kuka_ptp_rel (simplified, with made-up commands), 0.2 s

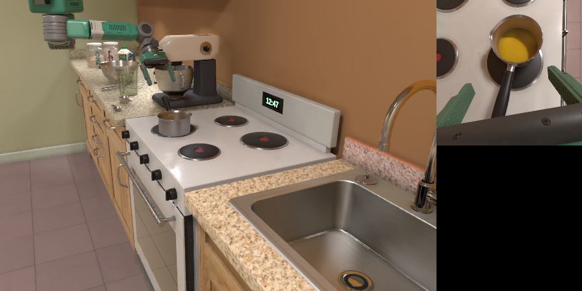R joints -25 100 -92 109 -114 80 84, 164 558 1111, 32 44 -84, 80 -59 0, 110. Torso joints 270. Base. Camera 1688 1120 1441, -91 -19 -36, -20 98 1

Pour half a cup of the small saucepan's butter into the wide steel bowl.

PTP_REL {A1 -5.43, A2 -1.91, A3 -4.04, A4 -6.34, A5 -4.93, A6 4.00, A7 10.58}
